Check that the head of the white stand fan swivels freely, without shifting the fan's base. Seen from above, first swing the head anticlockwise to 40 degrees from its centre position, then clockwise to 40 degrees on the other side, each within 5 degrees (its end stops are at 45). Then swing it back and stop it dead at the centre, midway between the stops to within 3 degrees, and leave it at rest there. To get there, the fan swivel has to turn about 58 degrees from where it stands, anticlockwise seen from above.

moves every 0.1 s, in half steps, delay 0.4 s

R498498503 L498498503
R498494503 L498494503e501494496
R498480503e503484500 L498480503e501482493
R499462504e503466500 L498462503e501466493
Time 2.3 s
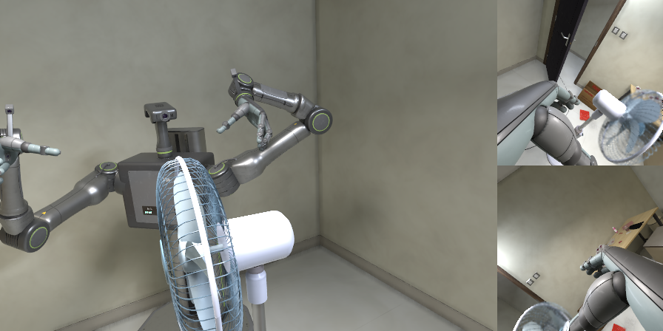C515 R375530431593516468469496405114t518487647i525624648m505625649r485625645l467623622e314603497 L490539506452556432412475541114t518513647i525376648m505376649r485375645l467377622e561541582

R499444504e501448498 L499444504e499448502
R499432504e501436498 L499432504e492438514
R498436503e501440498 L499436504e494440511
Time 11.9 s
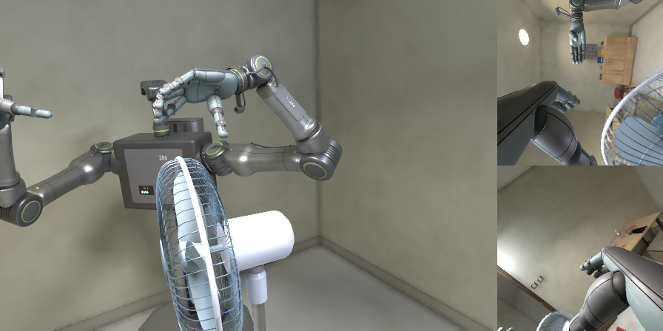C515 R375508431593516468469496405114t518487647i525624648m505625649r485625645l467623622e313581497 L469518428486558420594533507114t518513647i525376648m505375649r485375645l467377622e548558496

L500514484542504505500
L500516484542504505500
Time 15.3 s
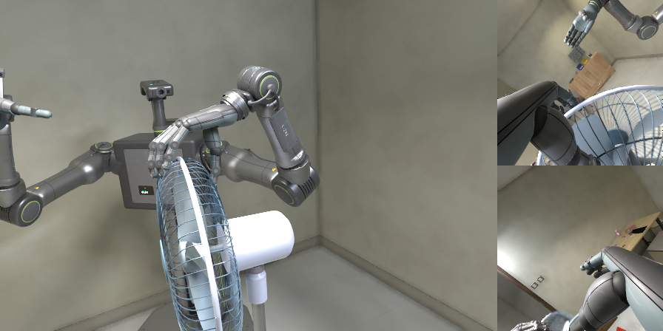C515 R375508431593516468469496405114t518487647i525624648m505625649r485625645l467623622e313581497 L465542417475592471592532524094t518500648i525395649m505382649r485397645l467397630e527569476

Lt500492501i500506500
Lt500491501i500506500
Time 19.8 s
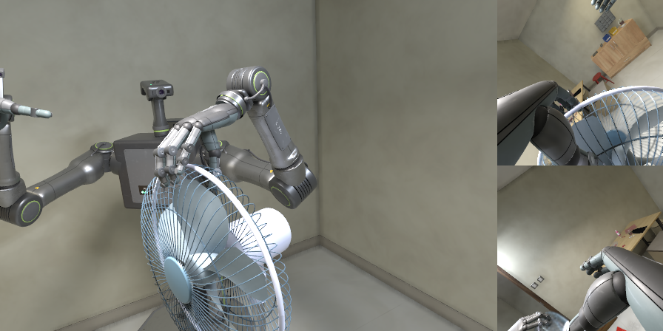C515 R375508431593516468469496405114t518487647i525624648m505625649r485625645l467623622e313581497 L468542407487592464578532554085t517495648i524395649m504387650r485396645l467394630e525569474

L492500552502548501500
L494500552500546500500
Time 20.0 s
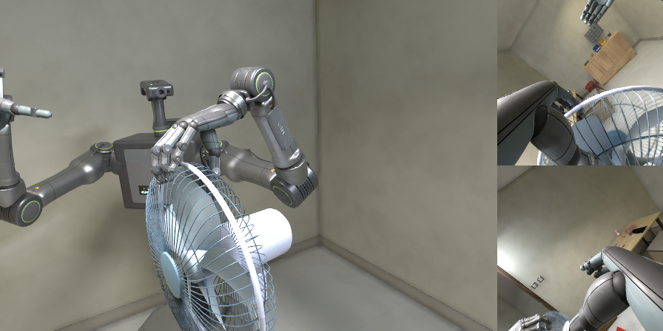C515 R375508431593516468469496405114t518487647i525624648m505625649r485625645l467623622e313581497 L467542411482592466584532543085t517495648i524396649m504387650r485396645l467394630e526569475

L499500553500546500500
L501500550500544500500
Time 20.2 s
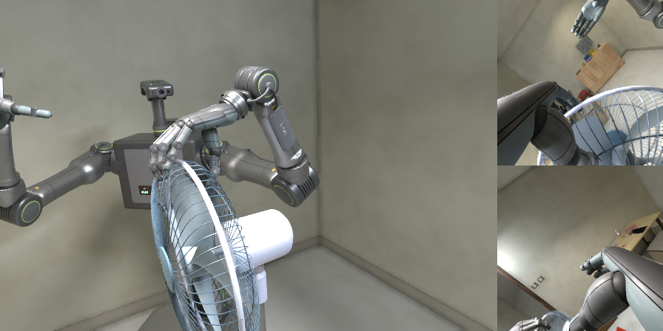C515 R375508431593516468469496405114t518487647i525624648m505625649r485625645l467623622e313581497 L466542415478592469589532531085t517495648i524396649m504387650r485396645l467394630e527569475

L502500545502540501500
L503500538502534501500
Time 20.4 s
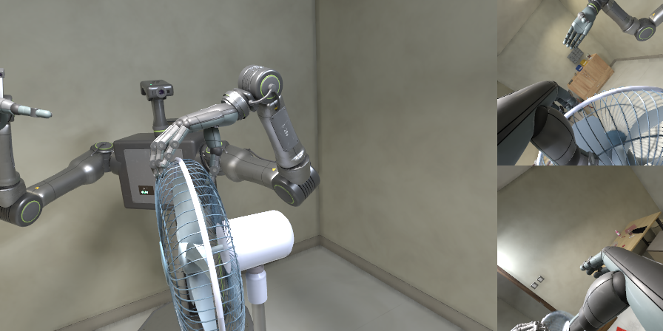C515 R375508431593516468469496405114t518487647i525624648m505625649r485625645l467623622e313581497 L465542419474592472593532519085t517495648i524396649m504387650r485396645l467394630e527568476

L503500528501526498500
L502500520501518498500
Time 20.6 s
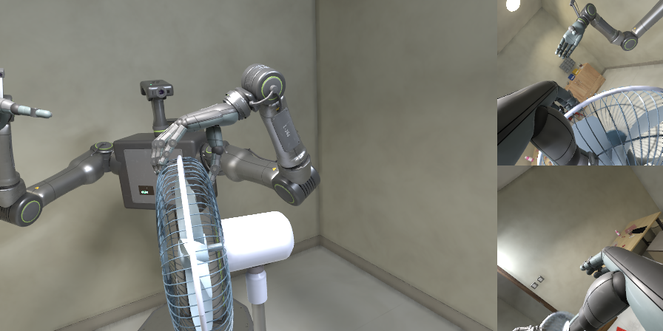C515 R375508431593516468469496405114t518487647i525624648m505625649r485625645l467623622e313581497 L465542423470592475594532507085t517495648i524396649m504387650r485396645l467394630e527568476

L500498513
hold
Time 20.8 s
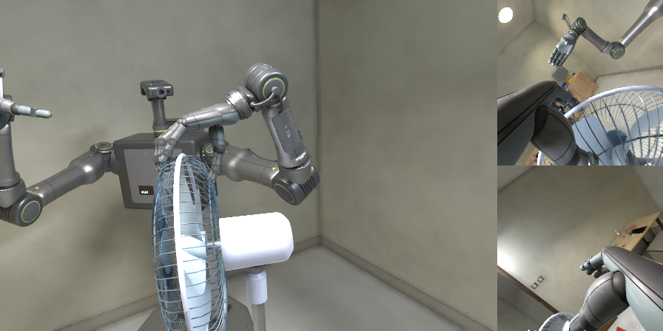C515 R375508431593516468469496405114t518487647i525624648m505625649r485625645l467623622e313581497 L465542426468592479595532497085t517495648i524396649m504387650r485396645l467394630e527568476

hold
R499498504
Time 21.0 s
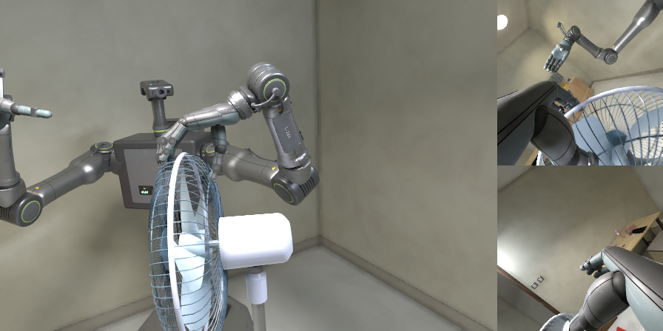C515 R375508431593516468469496405114t518487647i525624648m505625649r485625645l467623622e313581497 L465542428467592481594532490086t517495648i524396650m504387650r485396645l467394630e527568476

hold
hold
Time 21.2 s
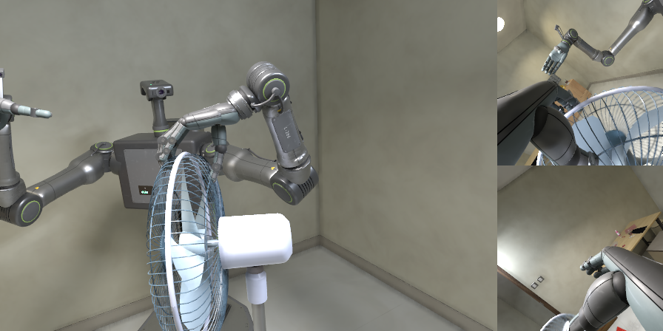C515 R375508431593516468469496405114t518487647i525624648m505625649r485625645l467623622e313581497 L465542429466593482594532488085t518495648i524396650m504387650r485396645l467394630e526567475

L499500502499498502500
L497500498499494502500
L494500488499486502500
L493500479500478500500
L494500469500470500500
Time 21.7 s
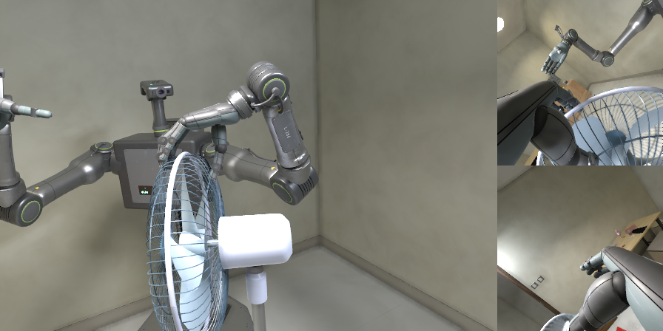C515 R375508431593516468469496405114t518487647i525624648m505625649r485625645l467623622e314581497 L465542429466593483594532488085t518495648i524396650m504387650r485396645l467394630e526567475

L493500464500464500500
L496500461500460500500
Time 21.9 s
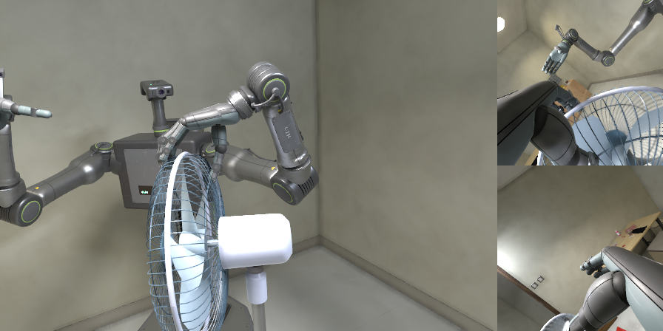C515 R375508431593516468469496405114t518487647i525624648m505625649r485625645l467623622e314581497 L465542429466592482594532489086t518495648i525396650m504387650r485396645l467394630e526567475

L498500460499458502500
L501498460499458502500
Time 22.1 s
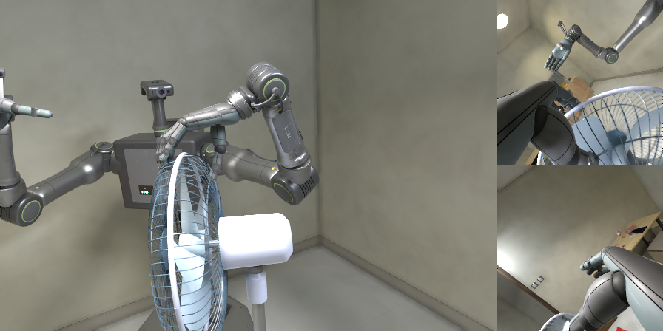C515 R375507431593516468469496405114t518487647i525624648m505625649r485625645l467623622e314581497 L465542427467592480594532494086t518495648i525396650m504387650r485396645l467394630e526568475

L504498460497460500500
L507498459497460500500
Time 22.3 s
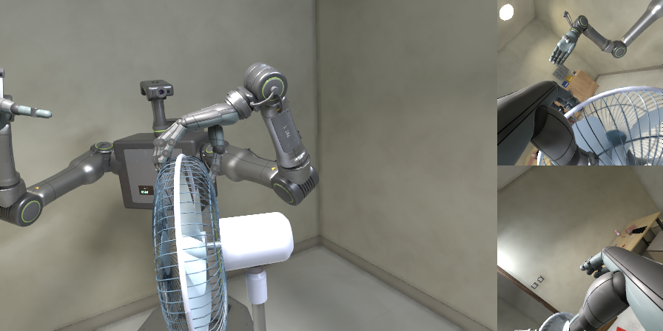C515 R375508431593516468469496405114t518487647i525624648m505625649r485625645l467623622e314581497 L464542424470593477595532503086t518495648i525396650m504387650r485396645l467394630e527568475

L509500463498460499500
L509500469500464500500
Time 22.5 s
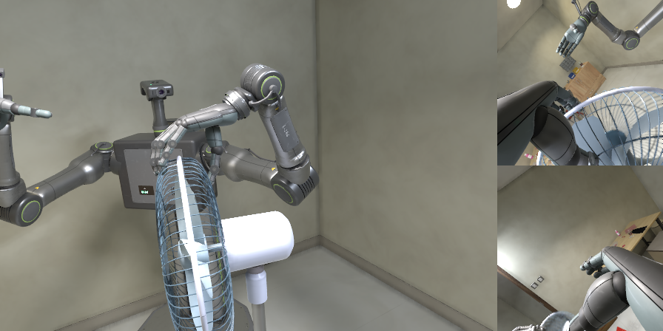C515 R375508431593516468469496405114t518487647i525624648m505625649r485625645l467623622e314581497 L464542420472593474594532515086t518495648i525396650m504387650r485396645l467394630e527568476

L508498473500470500500
L507498482499478502500
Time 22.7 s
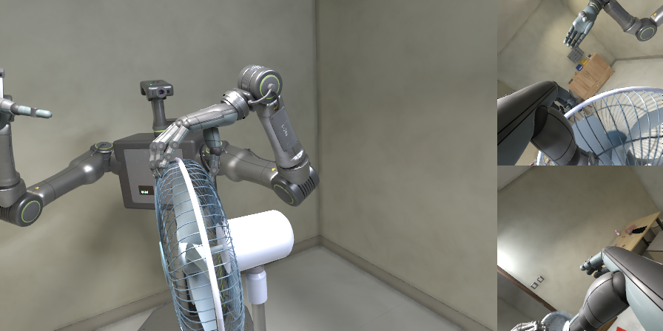C515 R375508431593516468469496405114t518487647i525624648m505625649r485625645l467623622e314581497 L465542417476593471591532526086t518495648i525396650m504386650r485396645l467394630e527569475

L506500489497486500500
L502500497
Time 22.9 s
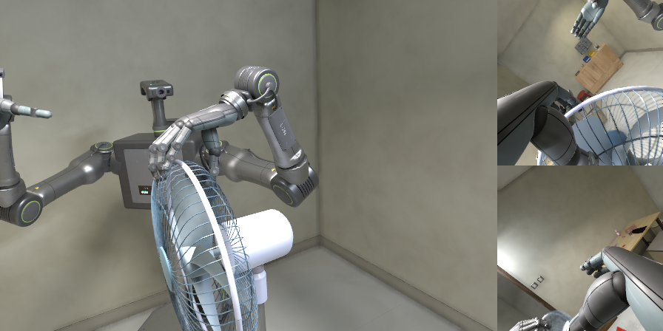C515 R375508431593516468469496405114t518487647i525624648m505625649r485625645l467623622e314581497 L466542413479592468588532536086t518494648i525395650m504386650r485396645l467394630e526569475

hold
L500498503500498500500
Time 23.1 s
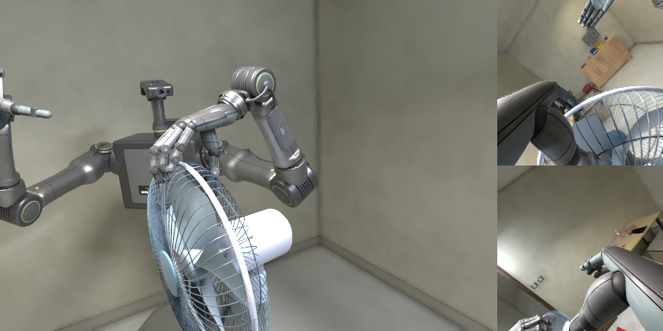C515 R375508431593516468469496405114t518487647i525624648m505625649r485625645l467623622e314581497 L467542410483593467584532544086t518494648i525395650m504386650r485396645l467394630e526569475

hold
hold
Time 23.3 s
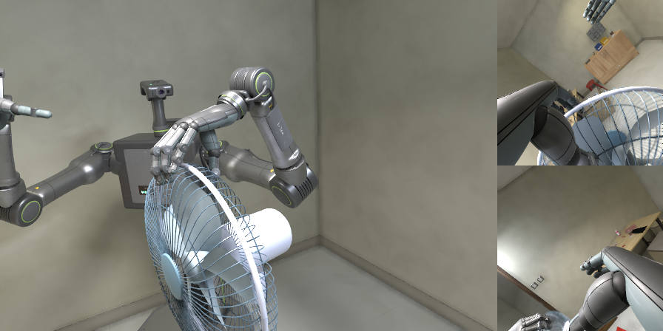C515 R375508431593516468469496405114t518487647i525624648m505625649r485625645l467623622e314581497 L467542409484592465581532549086t518494648i525395650m504386650r485396645l467394630e525569475

hold
Lt501498500i500503500m500501500
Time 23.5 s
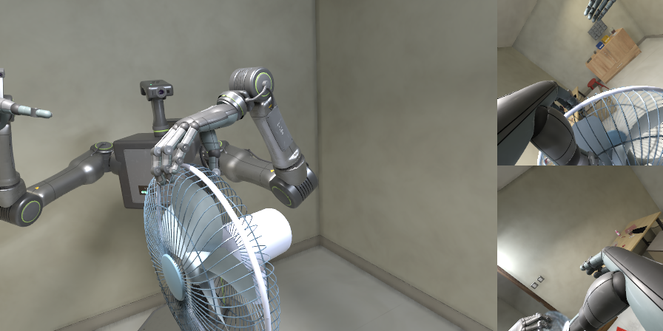C515 R375508431593516468469496405114t518487647i525624648m505625649r485625645l467623622e314581497 L468542408485592465581532549086t518494648i525395650m504386650r485396645l467394630e526569475

Lt500501500i500501500m500501500
Li500499500m500499500r500499500l500499500
Lt500501500
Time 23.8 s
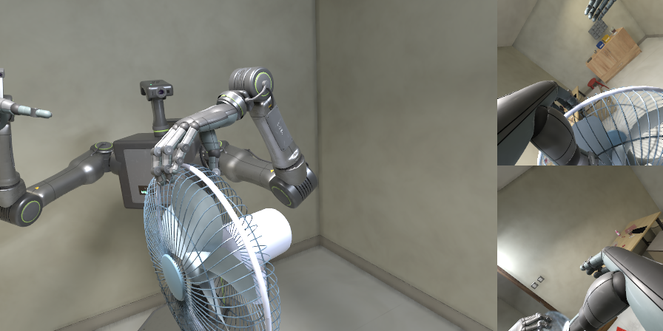C515 R375508431593516468469496405114t518487647i525624648m505625649r485625645l467623622e314581497 L468542408485592465581532550086t518495648i525395649m505386650r485396645l467394630e525569475

Lt500501500i500499500m499498500r500498500l500498500
Lt500502500i500499500r500498500
Lt500506500i500495500m499494500r500494500l500496498
L498498503t500511500i500487500m500490500r500488500l500491496
Lt500513499i500484499m500489499r500487500l500488495
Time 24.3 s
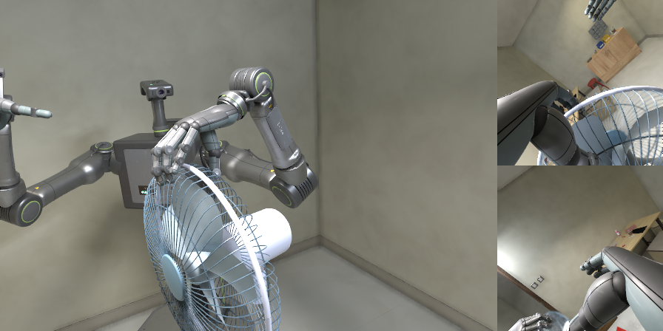C515 R375508431593516468469496405114t518487647i525624648m505625649r485625645l467623622e314581497 L468542408485592465581532550088t518495648i525393649m505385650r485396645l467393630e526569475

Li500488498m500495499r500489500
Lt500505499i500496499m500500499r500493500l499492496
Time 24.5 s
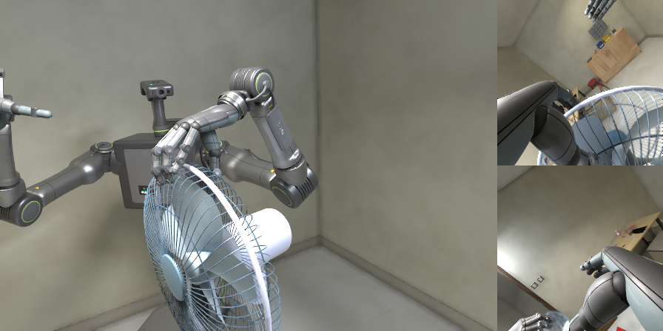C515 R375508431593516468469496405114t518487647i525624648m505625649r485625645l467623622e314581497 L468542408485592465581532550090t518496648i525393649m505384650r485395645l467393630e526569475

Li500501500m500502500r500496500l499494497
L501492506i500499500
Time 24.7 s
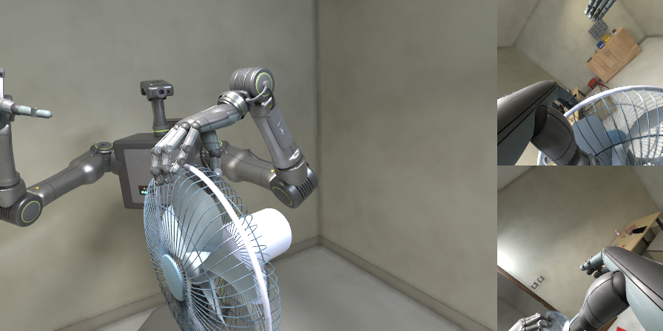C515 R375508431593516468469496405114t518487647i525624648m505625649r485625645l467623622e314581497 L468542408485592465580532550101t517501649i525387650m504379650r485389645l468392629e526569475

L501484508m500501500
L505466517m500502500
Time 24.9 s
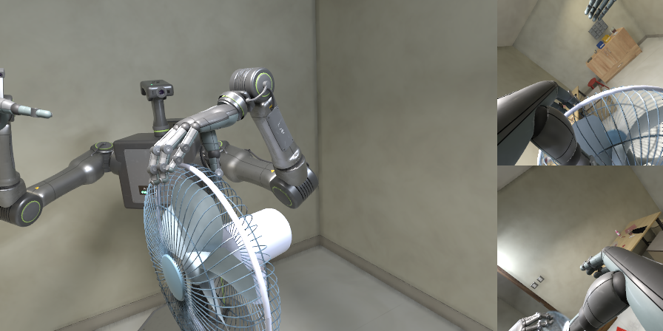C515 R375508431593516468469496405114t518487647i525624648m505625649r485625645l467623622e313581497 L468542408485592465580532550114t517509648i525376648m504373649r485381645l467384626e526569475

L507444526
L510420536
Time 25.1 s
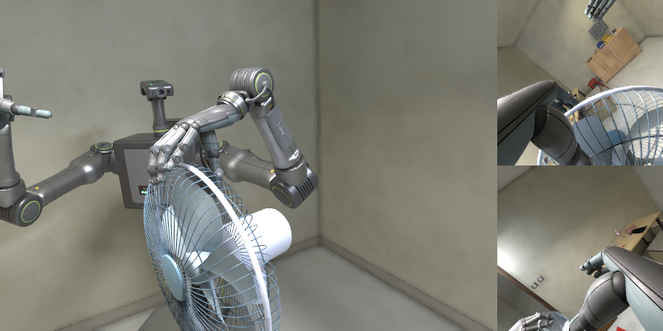C515 R375508431593516468469496405114t518487647i525624648m505625649r485625645l467623622e313581497 L468542408485592465580532550114t517511647i525379649m504375649r485377645l467382625e526569475

L513404548
L514396557
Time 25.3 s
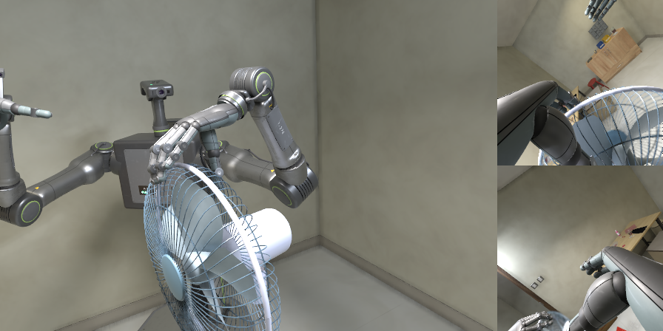C515 R375508431593516468469496405114t518487647i525624648m505625649r485625645l467623622e313581497 L468542409485592465580532550114t517511647i525378649m504375649r485377645l466378623e526569475

L514396562
L513404567
